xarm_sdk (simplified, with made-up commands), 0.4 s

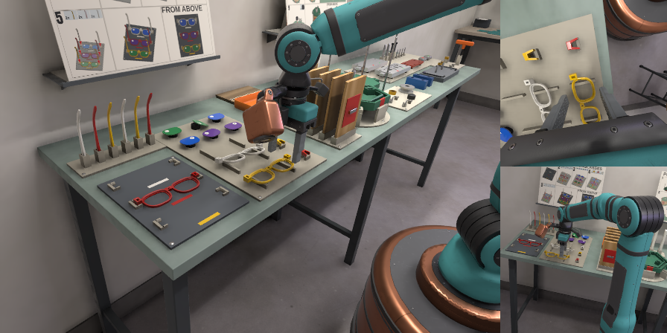R 597 -26 814, 0 0 -100, -76 65 0, 58. Camera 669 657 1173, 0 -86 -51, -100 -4 6
arm.set_servo_cartesian([596.5, -26.5, 814.3, -179.9, 0.2, -130.5])
arm.set_gripper_position(447)

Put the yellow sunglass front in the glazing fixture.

arm.set_servo_cartesian([596.2, -25.7, 792.7, -179.8, 0.2, -130.5])
